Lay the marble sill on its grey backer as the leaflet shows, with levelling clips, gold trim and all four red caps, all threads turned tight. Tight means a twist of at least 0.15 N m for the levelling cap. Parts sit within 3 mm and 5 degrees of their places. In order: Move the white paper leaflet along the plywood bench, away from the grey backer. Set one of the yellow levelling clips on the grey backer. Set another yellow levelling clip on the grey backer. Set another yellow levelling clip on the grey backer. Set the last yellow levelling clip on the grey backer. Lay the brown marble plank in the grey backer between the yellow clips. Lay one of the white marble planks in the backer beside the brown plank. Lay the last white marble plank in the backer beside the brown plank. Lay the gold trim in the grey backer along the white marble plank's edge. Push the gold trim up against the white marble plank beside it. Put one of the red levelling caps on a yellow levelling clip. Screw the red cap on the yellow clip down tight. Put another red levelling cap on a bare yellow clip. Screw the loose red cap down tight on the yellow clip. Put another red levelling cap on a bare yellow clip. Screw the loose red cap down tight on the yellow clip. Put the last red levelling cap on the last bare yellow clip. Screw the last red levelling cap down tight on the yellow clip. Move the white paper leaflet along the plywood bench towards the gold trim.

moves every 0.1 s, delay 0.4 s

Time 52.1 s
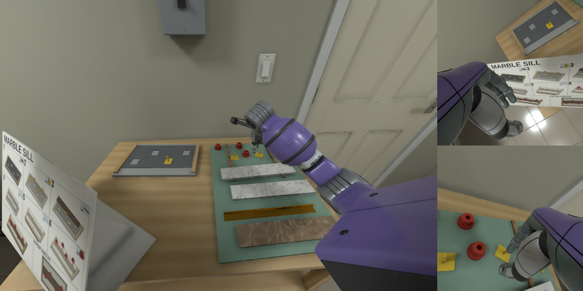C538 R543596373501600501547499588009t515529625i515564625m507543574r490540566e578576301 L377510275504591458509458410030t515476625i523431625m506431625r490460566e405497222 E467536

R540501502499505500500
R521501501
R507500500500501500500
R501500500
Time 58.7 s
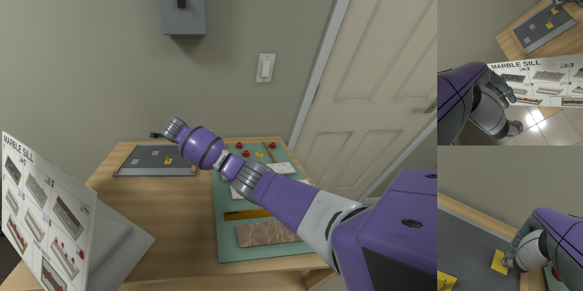C538 R461603381494598517508483598000t515542624i516555625m507545563r490543555e524574307 L377510275504591458509458410030t515476625i523431625m506431625r490460566e405497222 E467536

R497503503493500494500
R497503503493500494500
R498503503494500495500
R498502502496500496500
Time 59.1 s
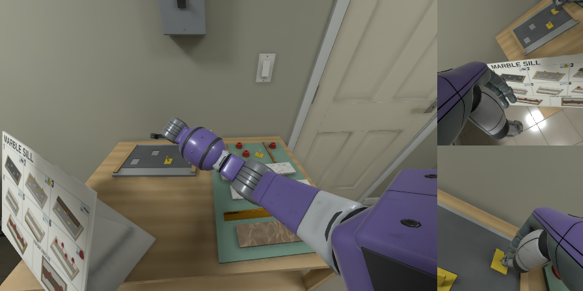C538 R461604381496599515508485599000t515542624i516555625m507545563r490543555e524574307 L377510275504591458509458410030t515476625i523431625m506431625r490460566e405497222 E467536

R498501501498500498500
hold
hold
Rt501508498i501491497
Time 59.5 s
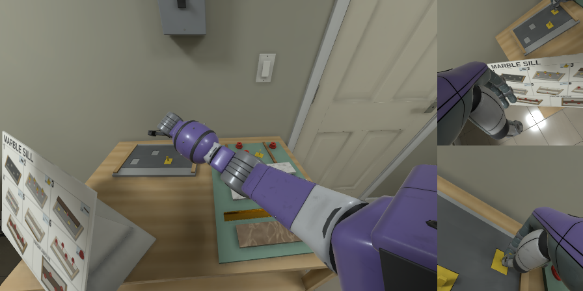C538 R460606382504600506507494600000t515542624i516555625m507545563r490543555e517568308 L377510275504591458509458410030t515476625i523431625m506431625r490460566e405497222 E467536

Rt500503499i500497499
Rt500499500i500501500
Rt500499500i500501500
Rt501498500i500502500
Rt501498500i500502500
Rt500493500i499506500m500500502r500499502
Rt500491500i499508500m500499505r500499505
Rt500492500i499505500m500499504r500499506
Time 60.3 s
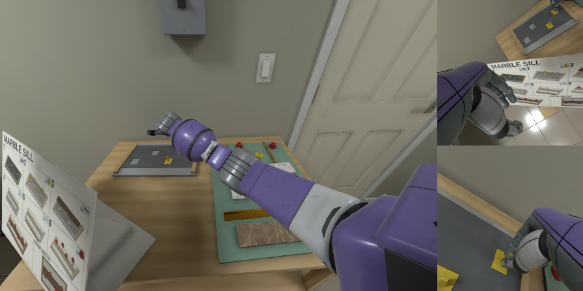C538 R460606382505600505507495600000t514540625i516556626m507545563r490543555e515566308 L377510275504591458509458410030t515476625i523431625m506431625r490460566e405497222 E467536

Rm500498505r500499505
Rm500498504r500499505
Rm500499504r500499504
R500498500r500499503
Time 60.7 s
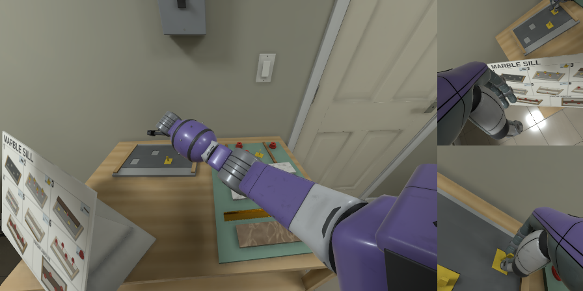C538 R460606382505600505507495600003t515534625i516562626m507544565r490542557e515566308 L377510275504591458509458410030t515476625i523431625m506431625r490460566e405497222 E467536

R500488500
R501477500m499501502
R507471500500498500500e511492508
R516472500499494500500
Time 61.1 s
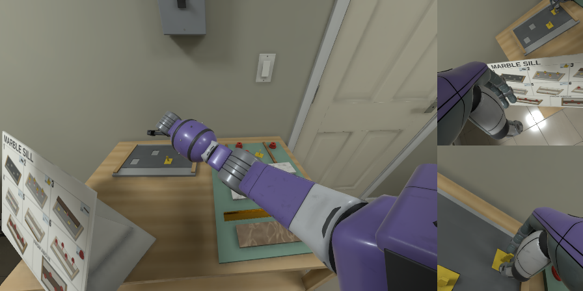C538 R460606382505600505507495600008t515530625i515564626m507542571r490541564e515566308 L377510275504591458509458410030t515476625i523431625m506431625r490460566e405497222 E467536

R534483500499487501500m500501501
R551496499499481501500
R561502499499478501500
R561503499498477501500
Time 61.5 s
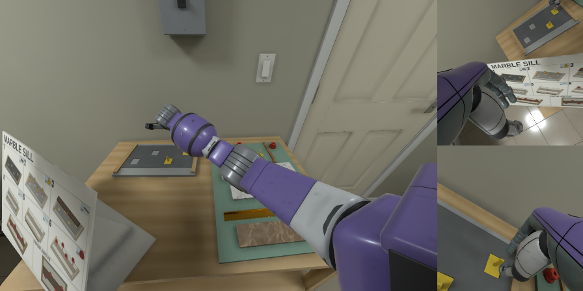C538 R461598382505600505506495600008t515530625i515564626m506543573r490540565e517564310 L377510275504591458509458410030t515476625i523431625m506431625r490460566e405497222 E467536

R561503499498476500500
R561503499498476500500
R560503499498477501500
R560503499498478501500
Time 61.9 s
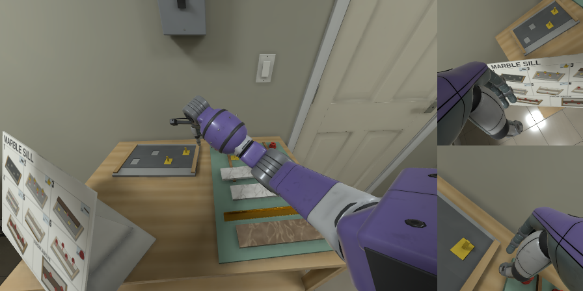C538 R480594382503600505482495598008t515530625i515564626m506543574r490540565e541571313 L377510275504591458509458410030t515476625i523431625m506431625r490460566e405498222 E467536

R561502499498477501500
R561502499498477500500
R561502499499477500500
R557503499499478500500
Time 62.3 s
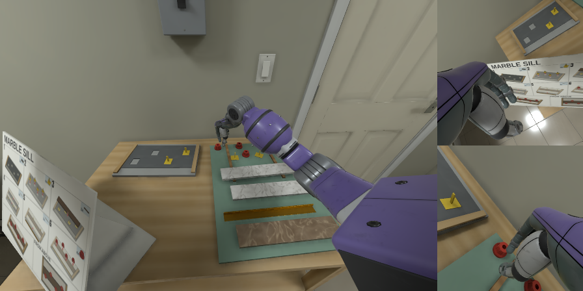C538 R503595382501600504452497588009t515530625i515564626m506544574r490540565e568571309 L377510275504591458509458410030t515476625i523431625m506431625r490460566e405497222 E467536

R547502499498481500500
R536502499499485500500
R520501499
R507500500500498499500
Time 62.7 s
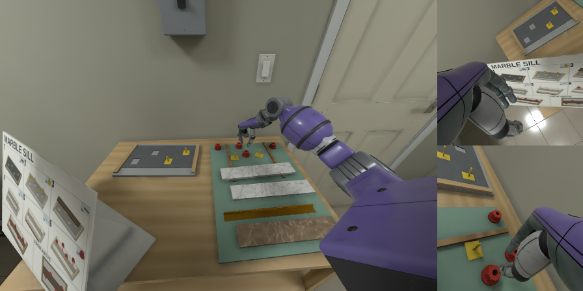C538 R532596382500600502423499564009t515530625i515564626m506544574r490540565e585564304 L377510275504591458509458410030t515476625i523431625m506431625r490460566e405498222 E467536

hold
R499501500
R499503500499500500500
R498511498
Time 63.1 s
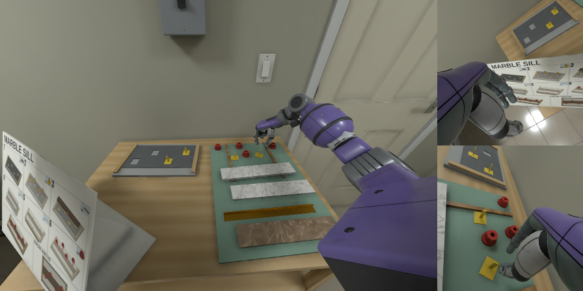C538 R548597382499600501411499546009t515530625i515564626m506544574r490540565e589561303 L377510275504591458509458410030t515476625i523431625m506431625r490460566e405498222 E467536

R497520497499499499500
R498523498
R499520499
R500511499
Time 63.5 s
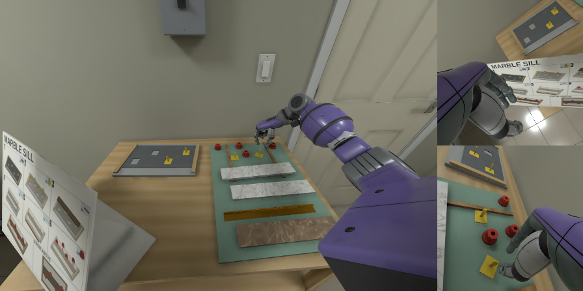C538 R548597382500600500411500546009t515530625i515564626m506544574r490540565e588561304 L377510275504591458509458410030t515476625i523431625m506431625r490460566e405497222 E467536

hold
R500500500
hold
Rt500504500i500496500
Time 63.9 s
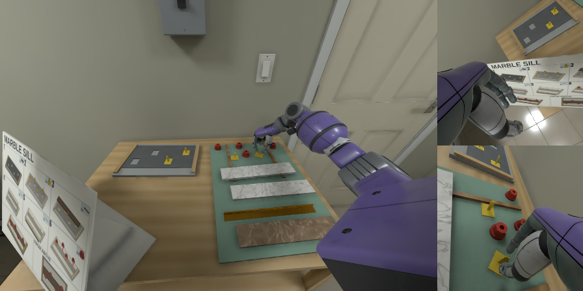C538 R547606381500600499411501545009t515530625i515564626m506544574r490540565e587564303 L377510275504591458509458410030t515476625i523431625m506431625r490460566e405498222 E467536

Rt500506500i501494500
Ri501494500
Rt500505500i501494500
Rt500505500i501494500
Rt500505500i501494500
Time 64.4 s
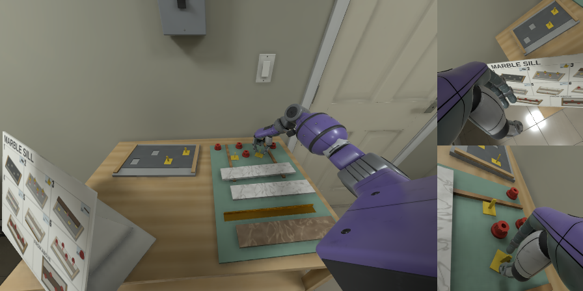C538 R547607381500600499411501545008t515530625i515564626m506544574r490540565e587565303 L377510275504591458509458410030t515476625i523431625m506431625r490460566e405497222 E467536

Rt500505500i500495500
R501496500t500503498i500496498
R501491501501501501500t501507497i501492497m500500498r500500499
R500484501t501512495i502489495m500500497r500500497
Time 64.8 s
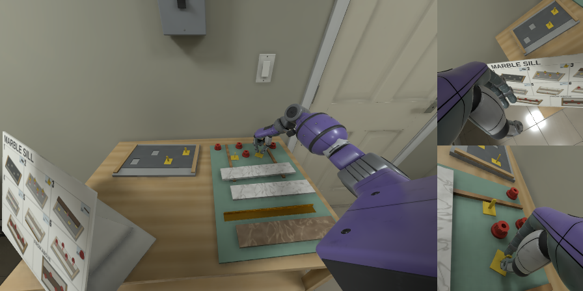C538 R547607381500600499411501545000t515537625i516556626m506544574r490540565e587565303 L377510275504591458509458410030t515476625i523431625m506431625r490460566e405497222 E467536

R500479500500500500500t502515495i502492496m500500497
R500475500t502514495i501493497m500500497r500500497
R500475500i501494497m500500497r500500497
R500484500i501494497m500500497
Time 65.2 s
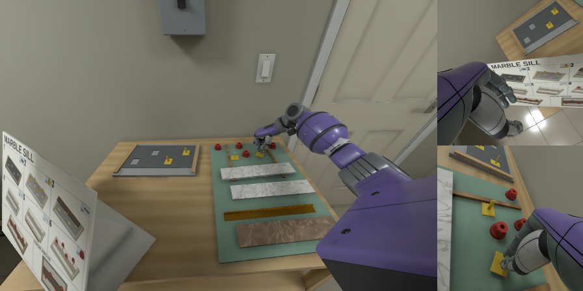C538 R547605381500600500411500546000t515537625i517551625m506544574r490540565e588564303 L377510275504591458509458410030t515476625i523431625m506431625r490460566e405497222 E467536

R500495500i501494497m500500497r500500497
R500500500
Ri501494497m500500497r500501497
hold
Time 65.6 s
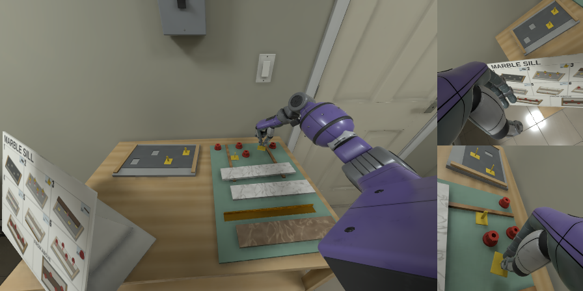C538 R548595382500600500411500546000t514537625i517550625m506544570r490540561e589560304 L377510275504591458509458410030t515476625i523431625m506431625r490460566e405497222 E467536

Ri501494497m500500497r500501498 B501503500
B504508500
B508513500
Rm500501499r500502499 B511518500
